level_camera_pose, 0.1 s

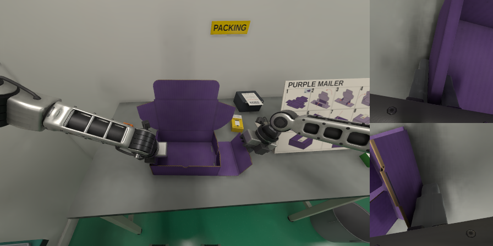R 229 478 296, -36 93 0, 93 36 0, 0. L -117 483 302, 0 92 39, 100 0 0, 10. Base. Head 0 45. Camera 505, 0 71 71, 100 0 0
R557620324464593500593536500000 L471621325500592539600500500010 B500500500 E500500

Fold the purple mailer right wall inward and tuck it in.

R556619324467594500594533500000 L471622325501591540600500499008
